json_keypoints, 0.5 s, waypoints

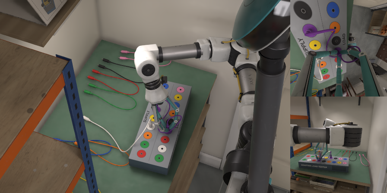R 386 -304 79, -36 16 -92, -80 46 39, 8, tips 0 -11 197, 8 6 198, -8 6 197. Base. Camera 89 587 1486, 24 -56 -79, -92 -39 -1
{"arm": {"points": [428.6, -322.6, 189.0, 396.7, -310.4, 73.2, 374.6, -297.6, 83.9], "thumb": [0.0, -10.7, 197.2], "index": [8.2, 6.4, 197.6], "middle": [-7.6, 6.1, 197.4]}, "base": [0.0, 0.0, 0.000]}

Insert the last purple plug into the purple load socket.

{"arm": {"points": [400.6, -310.5, 203.5, 403.4, -314.4, 81.4, 364.1, -291.6, 88.5], "thumb": [0.0, -19.1, 199.6], "index": [16.6, 9.5, 199.8], "middle": [-16.7, 10.0, 199.7]}, "base": [0.0, -0.1, 0.000]}
